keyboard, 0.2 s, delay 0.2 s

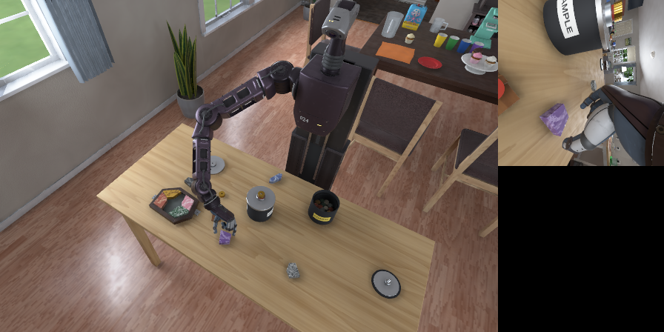R -70 995 515, -7 81 -58, 99 0 -11, 39, tips 13 4 104, 12 74 106, 5 36 62, -8 34 56, -18 33 50. Base. Camera 1049, 2 76 65, 100 -2 0

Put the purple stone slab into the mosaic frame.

> f10 x5 thumb 0 2 0 index 0 -2 0
